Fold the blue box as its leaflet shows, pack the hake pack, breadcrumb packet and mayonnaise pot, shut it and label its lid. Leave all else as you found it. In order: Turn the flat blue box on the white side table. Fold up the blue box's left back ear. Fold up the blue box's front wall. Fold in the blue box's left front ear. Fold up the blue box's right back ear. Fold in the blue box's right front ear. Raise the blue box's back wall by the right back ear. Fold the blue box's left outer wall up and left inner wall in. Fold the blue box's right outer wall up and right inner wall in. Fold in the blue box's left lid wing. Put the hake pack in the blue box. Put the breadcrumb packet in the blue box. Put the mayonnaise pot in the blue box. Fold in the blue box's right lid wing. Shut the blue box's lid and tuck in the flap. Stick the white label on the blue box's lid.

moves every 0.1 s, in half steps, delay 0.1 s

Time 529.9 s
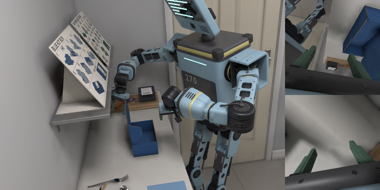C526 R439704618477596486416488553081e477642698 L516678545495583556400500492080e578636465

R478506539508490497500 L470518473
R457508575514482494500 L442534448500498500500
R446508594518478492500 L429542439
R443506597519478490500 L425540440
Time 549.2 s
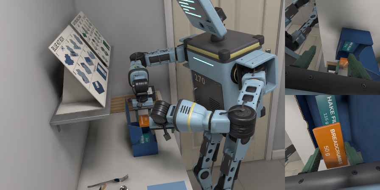C526 R481699575496600499400496491056e478635652 L505680517501583556400499503080e576637457

R498496463
R496498429
R494512422
R494530435
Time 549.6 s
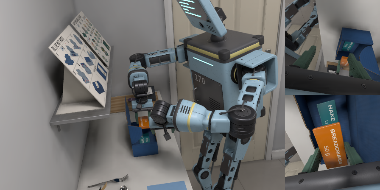C526 R481699565497600500400497491056e478636641 L505680517501583556400499503080e576637457

R497546462
R499558486e507524480
R500564497e507526490
R499560499
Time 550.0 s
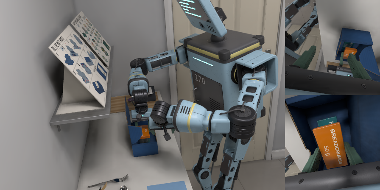C526 R480710558496600500400496491056e480641634 L505680517501583556400499503080e576637458

R500548500
R500528500500500500500
R499516501
R501510501500500500513
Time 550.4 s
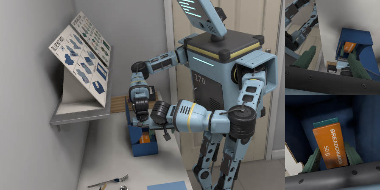C526 R480718558497600500400497491056e480645634 L505680517501583556400499503080e576637458

hold
hold
hold
hold
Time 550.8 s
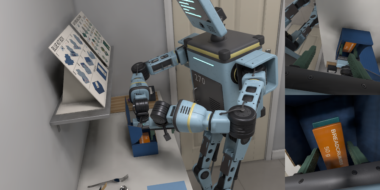C526 R480719558497600500400497491069e481646634 L505680517501583556400499503080e576637457

R500500500
hold
hold
R500488500
R500472500
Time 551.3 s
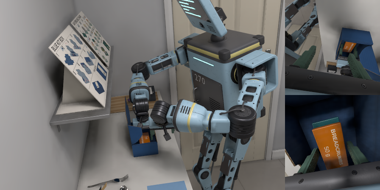C526 R480719558497600500400496491069e481646634 L505680517501583556400499503080e576637458

R500452500
R500438500
R500428500
R500434508501502499512e492460509
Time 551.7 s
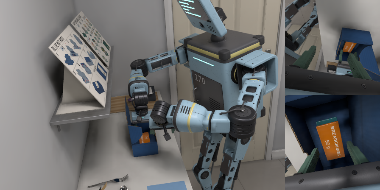C526 R480706558496600499400496491069e479639635 L505680517501583556400499503080e576637457

R497456545503510503500
R493482588504518504500
R493494609504520504500
R492494611506520503500
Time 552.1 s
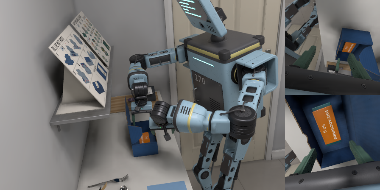C526 R479700574494600502400494502081e478635650 L505680517501583556400499503080e576637457

R490494610507520501500
R490496607507520498500e516486593
R487496607508522497500e522486589
R486496608507522495500e527490586
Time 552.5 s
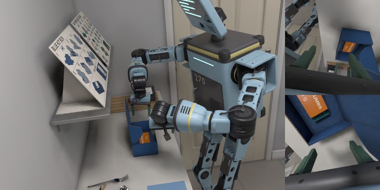C526 R476698598495600508402494517081e481632670 L505680517501583556400499503080e576637457

R483498609508522494500e532492585
R482498607508520494500e536492580
R480498606508520494500e538492574
R477500606509520492500e539494567
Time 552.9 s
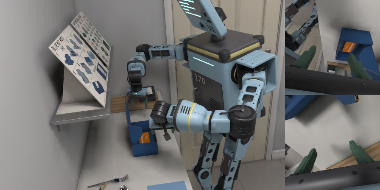C526 R473698618500599513405496530081e487631684 L505680517501583556400499503080e576637457

R475500606509522492500e540496560
R473500605509522492500e540494554
R473504605509520492500
R473504605509520492500
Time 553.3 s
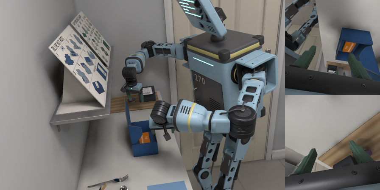C526 R467698645510598520412499547081e498630701 L505680517501583556400499503080e576637457

R472502604509520492500
R472502604509520492500
R472502604509520492500
R473502605511520494500
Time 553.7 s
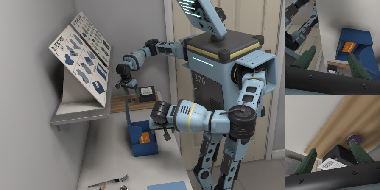C526 R461699668519595524420501560081e505630707 L505680517501583556400499503080e576637457

R474500603510520495500
R477500598508520494500
R485500559505512497500
R495500520
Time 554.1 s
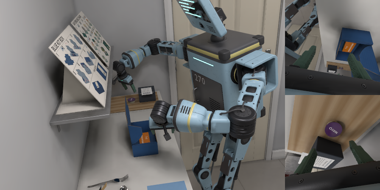C526 R456699686526593526429501570081e507630709 L505680517501583556400499503080e576637457

R500500500
hold
hold
hold
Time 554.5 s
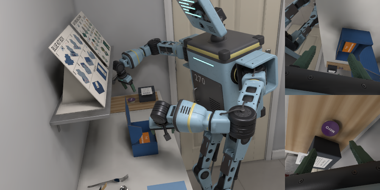C526 R456699687526593527429500570081e507630710 L505680517501583556400499503080e576637457

R500530500
R500558500e488506489
R499570501
R497566500
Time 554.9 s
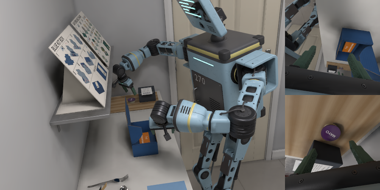C526 R456709687526593527429500570081e505631708 L505680517501583556400499503080e576637457

R500558503
R500542500
R500528500
R500520500500500500471
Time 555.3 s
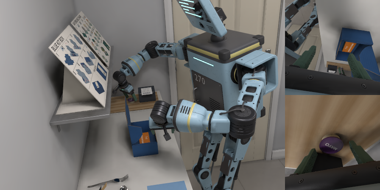C526 R456719687526593527429500570081e503634706 L505680517501583556400499503080e576637457

R500512500
R500508500
hold
hold
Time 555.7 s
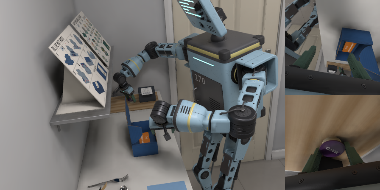C526 R456720687526593527429500570057e503635705 L505680517501583556400499503080e576637457

R500504500500500500495
hold
R500502500
R500496500
R500484500
R500466500
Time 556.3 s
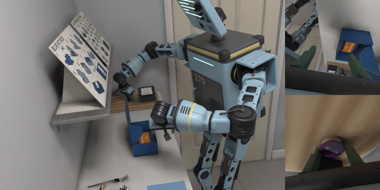C526 R456719687526593527429500570057e503634706 L505680517501583556400499503080e576637457

R501458493500498500500
R500466455500490500500
R501478415501482501500
R509484398501478501500e469496469
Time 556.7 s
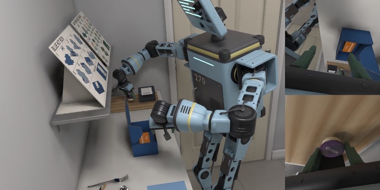C526 R456712681524593528425500566057e504633706 L505680517501583556400499503080e576637457

R517486397500478503500
R524486398499478504500
R530486401500478503500
R534486402500478503500
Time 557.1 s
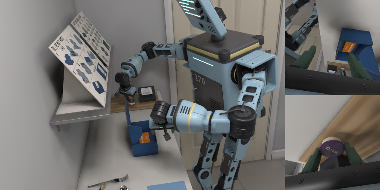C526 R460709658516593532415497552057e497633699 L505680517501583556400499503080e576637457

R536486403500478506500
R536486403500478506500e466498448
R536486403502478504500e463496440
R534486402502478504500e462500431
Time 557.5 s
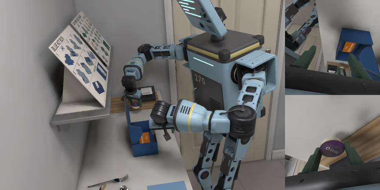C526 R469705634506594535407493535057e488633686 L505680517501583556400499503080e576637457

R533488400502478504500e463504424
R528486399500478506500e467502417
R527486398500478503500e471502410
R523486397501478501500e475500402
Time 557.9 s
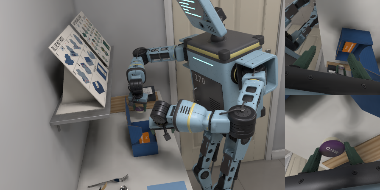C526 R476702612497593536402489519057e481634668 L505680517501583556400499503080e576637458

R520486397503478500500
R517484397503478497500
R516486396503476494500
R514488394501476490500e501484394
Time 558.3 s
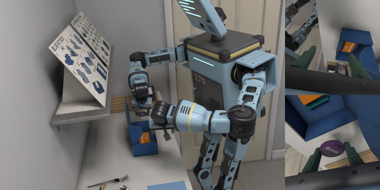C526 R479700592493593537401491504057e478634651 L505680517501583556400499503080e576637457

R510488402502478489500e506472401
R505490440501488493500e507480439
R502498480
hold
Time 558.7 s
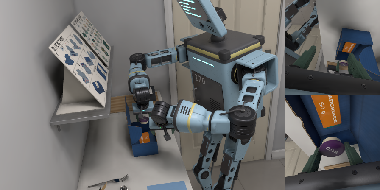C526 R481698575494592538400497492057e479630631 L505680517501583556400499503080e576637457

hold
hold
R501500499
hold
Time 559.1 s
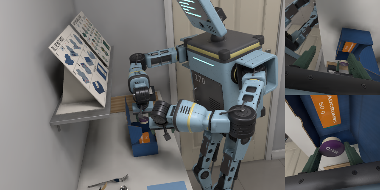C526 R481698576494593537400497492057e479630631 L505680517501583556400499503080e576637457

R501500499500498500500
hold
hold
hold
R498498460
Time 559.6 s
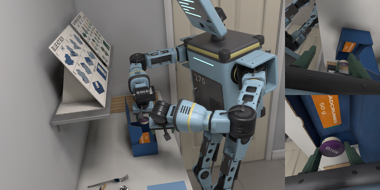C526 R481698575494593537400497491057e479630631 L505680517501583556400499503080e576637457

R496500424500498500500
R497520422
R497544444
R497562470
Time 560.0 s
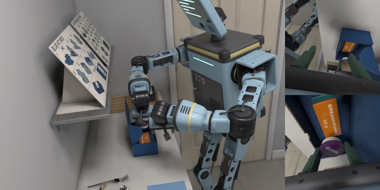C526 R481699563494592538401497490057e482632619 L505680517501583556400499503080e576637457

R497566492
R497552500
R500532500
R500516500
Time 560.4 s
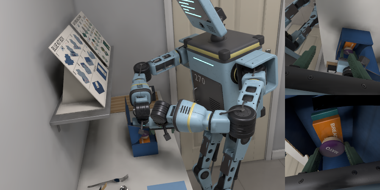C526 R480713560493593537401497490057e485641614 L505680517501583556400499503080e576637457

R500510500500500500513
hold
hold
hold
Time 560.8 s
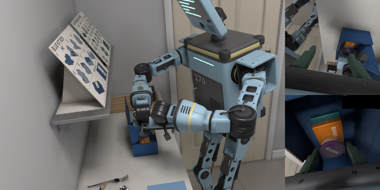C526 R480714560493593537401497490070e485641613 L505680517501583556400499503080e576637457

hold
hold
hold
hold
R499500501e499492499
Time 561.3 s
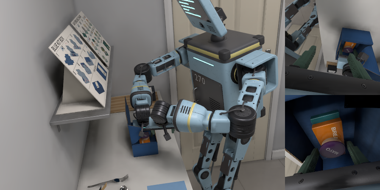C526 R480714560493593537401497490070e485641614 L505680517501583556400499503080e576637457

hold
hold
hold
R500486500 L469520510500494500500
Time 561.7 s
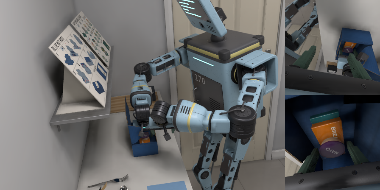C526 R480714560493593537401497490070e485640613 L505680517501583556400499503080e576637457

R500468500 L440538519500490500500
R499438501 L429546525500488500500
R499418504499502501460 L428546524500486500500
R499438513492512506460 L430546524500486500500
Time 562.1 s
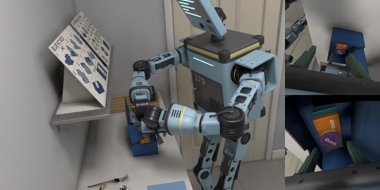C526 R480705560493593537401496490069e484637615 L493688521497583556400500496080e568640462

R499476526484522509460 L436544520499488501500
R495494536481528510460 L458528514499492501500
R492494536479528511466e482490568
R493492532479528511500
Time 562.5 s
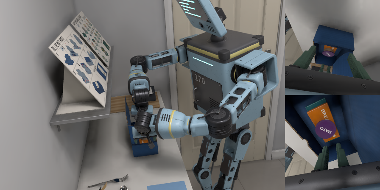C526 R479699566492596527401489508012e480632625 L482695525494583556401500489080e559644471

R493492532481530510500
R491494535481530507500
R489496536479528508500
R488496535479528508500
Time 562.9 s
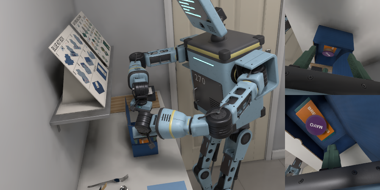C526 R477697574488599512407485534000e478631644 L482695524493583556401499489080e559644470

R489494533481530507500
R489492533481530507500
R486494533479530508500
R486496533479528508500
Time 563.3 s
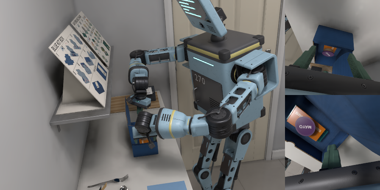C526 R475696580485599501417486554000e478632655 L482695524493583556401499489080e559644470

R489494533481528507500
R489492533481530507500e515498559
R489494533479530508500e517498559
R491494535481530510500
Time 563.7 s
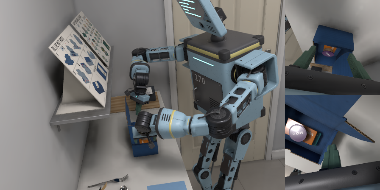C526 R472694588478597490432492573000e481632668 L482695524493583556401499489080e559644470

R491494535481528510500
R489494533481528510500
R488496535481530510500
R489494533481530510500
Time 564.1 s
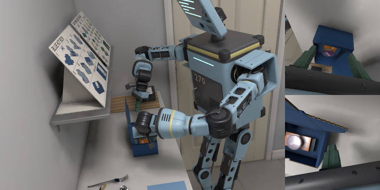C526 R469693596466592481452501588000e487634683 L482695524493583556401499489080e559644470

R489494533481528510500
R489494533481528510500
R489496533481530510500
R489494533479530511500
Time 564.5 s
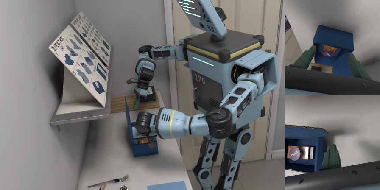C526 R467692603455586477473512595000e493635693 L482695524493583556401499489080e559644470

R490494532481526510500
R493496520489516506500
hold
hold
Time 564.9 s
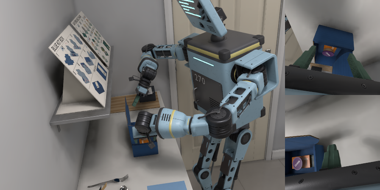C526 R466691608448582475484519597000e497636698 L482695524493583556401499489080e559644470

hold
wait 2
L499498501
hold
L499500501
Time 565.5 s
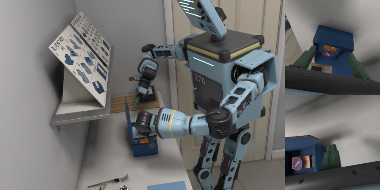C526 R466691608448582475484519597000e497636698 L482694525493583556401499489080e559644471

hold
hold
R456500493493498496500 L495522514
R414500482488496492500e494490495 L492542527
R410500465488496492500e480494474 L493544526
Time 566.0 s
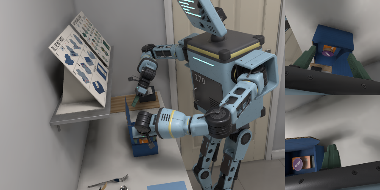C526 R459691606450582472484522596000e496635697 L481698527493583556401499489080e558647473

R435496450490496496500e471502461 L494534513
R486498447494498497500e474506463 L500536506
R533500454 L503536503
R558498474 L503532500
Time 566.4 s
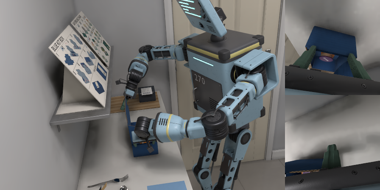C526 R449691598454582467483528594000e491635691 L480704530493582556401500489080e557649475

R566504492
R567502491501500501500
R567498477503500503500
R558498456504502504500
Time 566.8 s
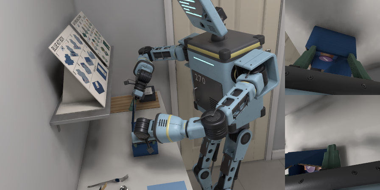C526 R465691594453582467483528595000e490638687 L480704530495581558401502489080e556650476

R544498442506502505500e463510424
R520498432507502504500e461504411
R500496431507502504500
R481498432507502504500
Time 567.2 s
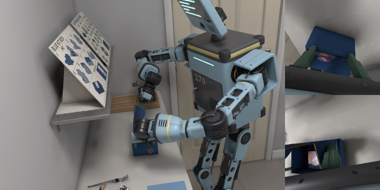C526 R473691582449582473484522596000e482640670 L480704529495582558401502489080e556650476

R460496443507502504500 L501528501
R447496458507502504500
R449496476507502504500
R497498497507502504500e496490483
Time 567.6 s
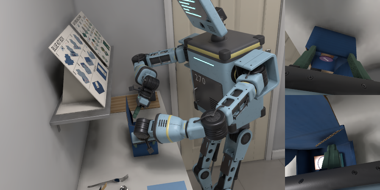C526 R466691572447582478485517597000e480640660 L480704530495582558401502489080e556650476

R548498516507500504500
R565490518513494504500
R556484510519486503500
R531478498520478505500
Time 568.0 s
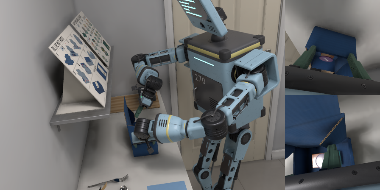C526 R474689574445582484482507598000e479638656 L480704530495582558401502489080e556650476

R509474492521472503500
R499470489523472502500
R495470488521472503500e495460482
R495470488521472503500
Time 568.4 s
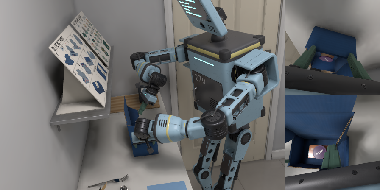C526 R476683573446583486463491592000e478632652 L480704530495582558401502489080e556650476

R497472489521472503500
R498470487521470503500
R495472488521470503500
R495472488521472503500
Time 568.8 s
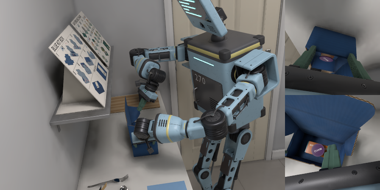C526 R476677570446583487444476579000e478625649 L480704530495582558401502489080e556650476

R495472488521472503500
R495470488521472503500
R497470489521472503500
R498470487521472503500
